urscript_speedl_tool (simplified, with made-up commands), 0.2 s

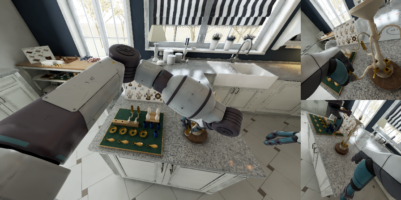R 592 453 177, 1 100 0, -46 1 89, 119, tips 21 -14 152, 30 130 154, 6 130 154. L 238 507 353, 1 100 6, 53 4 -85, 9, tips 21 -44 153, 29 -71 154, 5 -75 154. Base. Head 13 40. Camera 697, 0 64 77, 100 0 0

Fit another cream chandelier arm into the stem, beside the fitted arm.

right: speedl(in_tool([0.000, 0.000, 0.000, 0.00, 0.00, 0.00]), a=5)
right: rq_move(0)
right: set_thumb([0.000, 0.000, 0.000])
right: set_index([0.000, 0.000, 0.000])
right: set_middle([0.000, 0.000, 0.000])
left: speedl(in_tool([0.004, 0.001, 0.026, 0.00, -0.15, 0.05]), a=5)
left: rq_move(255)
left: set_thumb([0.000, 0.000, 0.000])
left: set_index([0.000, 0.000, 0.000])
left: set_middle([0.000, 0.000, 0.000])
set_base([0.000, 0.000, 0.00])
set_head([0.00, 0.00])
